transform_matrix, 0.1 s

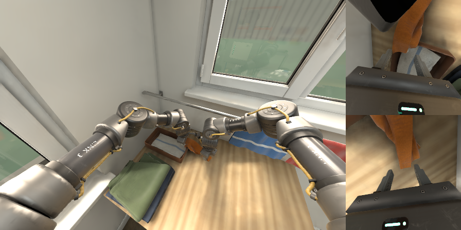R 563 -197 75, 20 -16 -97, 75 -61 26, 56. L 651 -54 109, 36 -17 -92, -84 38 -39, 61. Base. Head 3 39. Camera 135 5 741, 78 4 -63, 5 -100 0
right matrix: 0.628 0.751 0.204 0.563 0.778 -0.607 -0.162 -0.197 0.003 0.260 -0.965 0.075; gripper: 0.056
left matrix: -0.419 -0.835 0.356 0.651 -0.908 0.385 -0.166 -0.054 0.002 -0.392 -0.920 0.109; gripper: 0.061
base: 0.000 0.000 0.000
head: 0.051 0.680

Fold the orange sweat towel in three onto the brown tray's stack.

right matrix: 0.649 0.747 0.147 0.567 0.761 -0.638 -0.118 -0.203 0.006 0.188 -0.982 0.044; gripper: 0.050
left matrix: -0.419 -0.852 0.314 0.658 -0.908 0.391 -0.152 -0.057 0.006 -0.349 -0.937 0.076; gripper: 0.047
